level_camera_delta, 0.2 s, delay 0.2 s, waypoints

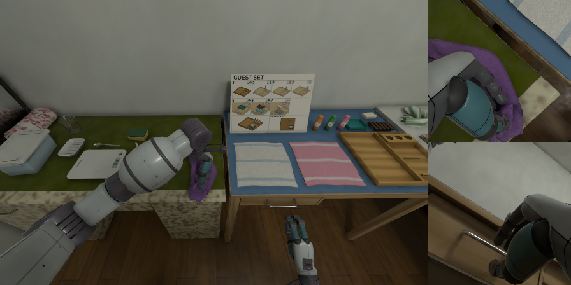R 311 737 249, -1 24 97, 0 -97 24, 26, tips 21 35 153, 30 81 154, 5 81 154. L -49 631 377, -13 82 -56, -18 -57 -80, 20, tips 21 -37 153, 30 -79 155, 6 -77 155. Base. Head 0 46. Camera 1394, 0 72 70, 100 0 0

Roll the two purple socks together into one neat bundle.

R500499499500500500499t500501499i500500500m500501501 L501493506501500500506t500503500i500497500m500494500 B500500500
